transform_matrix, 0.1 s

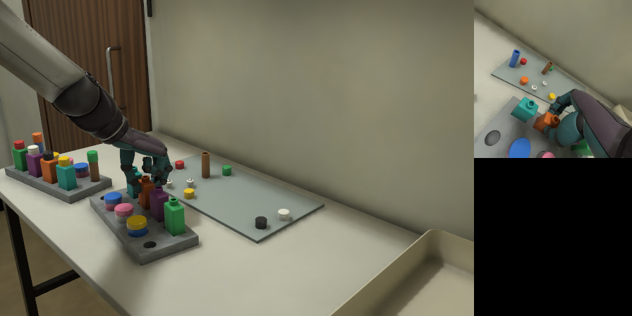R 496 74 65, 2 1 -100, 97 -24 2, 19, tips 15 30 124, 23 63 126, 7 64 125, -10 43 56, -22 42 51. Base. Camera 32 -572 430, 70 61 -37, 66 -75 1
matrix: 0.243 0.970 0.024 0.496 0.970 -0.243 0.008 0.074 0.014 0.021 -1.000 0.065; gripper: 0.019; thumb: 0.015 0.030 0.124; index: 0.023 0.063 0.126; middle: 0.007 0.064 0.125; ring: -0.010 0.043 0.056; little: -0.022 0.042 0.051
base: 0.000 0.000 0.000

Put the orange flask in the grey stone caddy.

matrix: 0.244 0.970 0.024 0.496 0.970 -0.244 0.010 0.074 0.015 0.021 -1.000 0.064; gripper: 0.004; thumb: 0.016 0.045 0.119; index: 0.022 0.055 0.123; middle: 0.006 0.057 0.122; ring: -0.010 0.043 0.055
